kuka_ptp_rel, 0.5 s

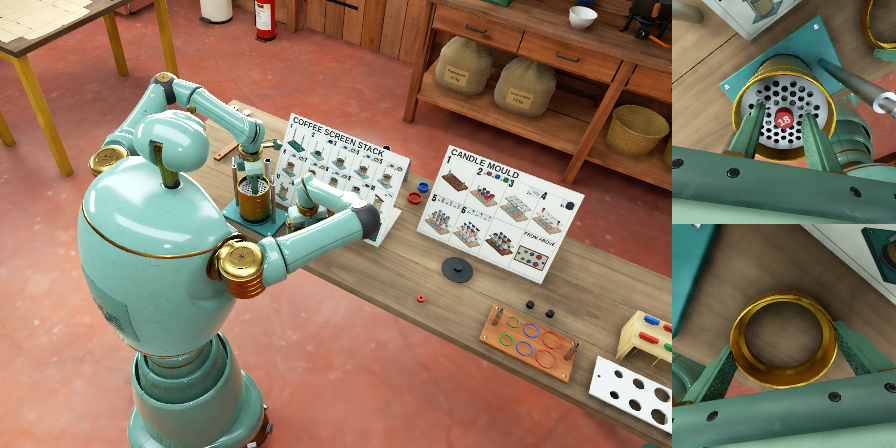R joints 106 24 -116 102 -113 78 -3, 473 -96 21, 0 0 -100, 85 -53 0, 99. L joints 113 31 -101 115 126 -98 79, 434 96 142, 1 0 -100, -57 -82 -1, 40. Torso joints 258. Base. Camera -372 -812 1290, 55 39 -74, 64 -77 7

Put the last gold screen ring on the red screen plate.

R: PTP_REL {A1 9.50, A2 -0.64, A3 5.15, A4 8.97, A5 5.00, A6 7.76, A7 0.64}
R: GRIP(88.9)
L: PTP_REL {A1 7.62, A2 4.14, A3 2.67, A4 -7.08, A5 12.87, A6 -8.79, A7 -4.78}
L: GRIP(45.7)
SET_torso({t1 -1.2})
